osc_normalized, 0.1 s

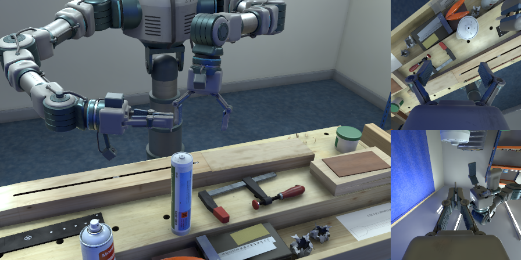R 656 -160 309, 29 95 -6, -95 29 -8, 3. L 617 -68 257, 22 -13 -97, -49 -87 0, 96. Base. Camera 1361 -336 722, -81 28 -51, 31 95 3

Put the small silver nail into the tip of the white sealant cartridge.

[0.013, 0.022, 0.000, 0.041, 0.024, -0.039, 1.00, 0.000, 0.000, 0.000, 0.000, 0.000, 0.000, -1.00, 0.000, 0.000, 0.000]
